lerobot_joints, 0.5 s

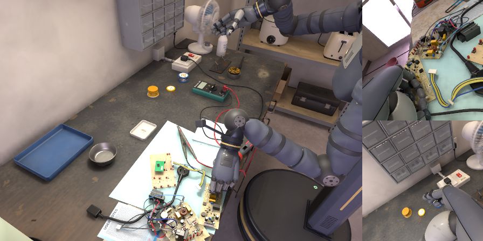R joints 61 27 -54 123 27 -95 132, 554 -19 1066, 43 70 -58, 75 -63 -20, 96, tips 15 -12 123, 21 106 124, 4 106 125, -13 107 122, -28 104 102. L joints -3 4 13 116 -38 -107 80, 356 429 753, 5 8 -100, 26 -96 -6, 0, tips 18 -37 106, 20 -52 108, 7 -44 67, -10 -40 59, -21 -40 54. Torso joints 664. Camera 269 852 1383, 34 -68 -65, -88 -48 4
{"right_j1.pos": 61.3, "right_j2.pos": 26.6, "right_j3.pos": -53.9, "right_j4.pos": 122.9, "right_j5.pos": 27.2, "right_j6.pos": -95.3, "right_j7.pos": 131.8, "right_grip.pos": 100, "right_thumb_x.pos": 14.9, "right_thumb_y.pos": -12.0, "right_thumb_z.pos": 123.1, "right_index_x.pos": 21.1, "right_index_y.pos": 105.6, "right_index_z.pos": 124.2, "right_middle_x.pos": 3.9, "right_middle_y.pos": 106.3, "right_middle_z.pos": 125.3, "right_ring_x.pos": -12.6, "right_ring_y.pos": 106.7, "right_ring_z.pos": 121.6, "right_little_x.pos": -28.2, "right_little_y.pos": 104.3, "right_little_z.pos": 102.2, "left_j1.pos": -3.2, "left_j2.pos": 4.5, "left_j3.pos": 12.7, "left_j4.pos": 115.7, "left_j5.pos": -37.6, "left_j6.pos": -107.5, "left_j7.pos": 80.3, "left_grip.pos": 0, "left_thumb_x.pos": 17.8, "left_thumb_y.pos": -37.1, "left_thumb_z.pos": 105.9, "left_index_x.pos": 19.8, "left_index_y.pos": -51.7, "left_index_z.pos": 108.1, "left_middle_x.pos": 6.5, "left_middle_y.pos": -43.5, "left_middle_z.pos": 67.0, "left_ring_x.pos": -9.6, "left_ring_y.pos": -40.2, "left_ring_z.pos": 59.3, "left_little_x.pos": -21.2, "left_little_y.pos": -39.9, "left_little_z.pos": 53.8, "t1.pos": 664.0}

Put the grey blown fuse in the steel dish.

{"right_j1.pos": 61.4, "right_j2.pos": 26.6, "right_j3.pos": -54.0, "right_j4.pos": 122.9, "right_j5.pos": 27.2, "right_j6.pos": -95.3, "right_j7.pos": 131.7, "right_grip.pos": 100, "right_thumb_x.pos": 14.9, "right_thumb_y.pos": -12.0, "right_thumb_z.pos": 123.1, "right_index_x.pos": 21.1, "right_index_y.pos": 105.6, "right_index_z.pos": 124.2, "right_middle_x.pos": 3.9, "right_middle_y.pos": 106.3, "right_middle_z.pos": 125.3, "right_ring_x.pos": -12.6, "right_ring_y.pos": 106.7, "right_ring_z.pos": 121.6, "right_little_x.pos": -28.2, "right_little_y.pos": 104.3, "right_little_z.pos": 102.2, "left_j1.pos": -1.7, "left_j2.pos": 3.5, "left_j3.pos": 21.4, "left_j4.pos": 118.4, "left_j5.pos": -25.4, "left_j6.pos": -108.8, "left_j7.pos": 74.6, "left_grip.pos": 0, "left_thumb_x.pos": 17.9, "left_thumb_y.pos": -42.4, "left_thumb_z.pos": 103.5, "left_index_x.pos": 20.1, "left_index_y.pos": -46.4, "left_index_z.pos": 104.8, "left_middle_x.pos": 6.5, "left_middle_y.pos": -44.6, "left_middle_z.pos": 62.9, "left_ring_x.pos": -10.1, "left_ring_y.pos": -41.5, "left_ring_z.pos": 56.5, "left_little_x.pos": -21.3, "left_little_y.pos": -41.2, "left_little_z.pos": 50.8, "t1.pos": 664.0}
